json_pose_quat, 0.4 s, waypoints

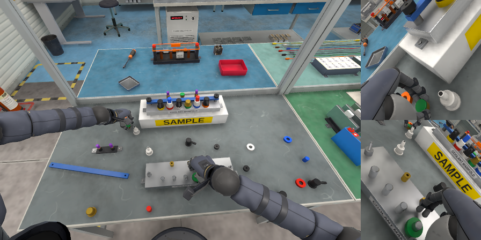R 372 -20 50, 0 0 -100, 85 53 0, 46, tips 15 18 124, 23 80 126, 6 77 126, -10 40 64, -22 40 58. L 588 338 23, 0 0 -100, -99 13 0, 14, tips 15 -32 124, 23 -59 125, 6 -63 125, -10 -40 62, -21 -40 56. Base. Camera 126 10 694, 62 8 -78, 14 -99 0
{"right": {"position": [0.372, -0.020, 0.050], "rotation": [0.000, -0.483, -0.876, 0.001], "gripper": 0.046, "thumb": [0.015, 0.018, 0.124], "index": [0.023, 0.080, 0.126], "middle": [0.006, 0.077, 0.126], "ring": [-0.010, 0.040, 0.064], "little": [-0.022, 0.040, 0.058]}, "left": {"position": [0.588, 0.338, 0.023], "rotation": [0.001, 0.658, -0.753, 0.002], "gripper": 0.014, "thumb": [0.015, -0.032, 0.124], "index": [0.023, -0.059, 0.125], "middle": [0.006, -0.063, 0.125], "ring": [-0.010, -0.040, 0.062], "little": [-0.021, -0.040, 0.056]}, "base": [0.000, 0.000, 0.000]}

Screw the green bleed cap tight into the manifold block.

{"right": {"position": [0.371, -0.081, 0.090], "gripper": 0.043, "index": [0.024, 0.076, 0.126], "middle": [0.006, 0.076, 0.126], "ring": [-0.010, 0.040, 0.065], "little": [-0.021, 0.039, 0.059]}, "left": {"position": [0.564, 0.294, 0.073], "rotation": [0.002, 0.659, -0.752, 0.000], "gripper": 0.000, "thumb": [0.018, -0.053, 0.117], "index": [0.021, -0.049, 0.121], "middle": [0.006, -0.053, 0.121], "ring": [-0.010, -0.040, 0.059], "little": [-0.021, -0.040, 0.053]}}
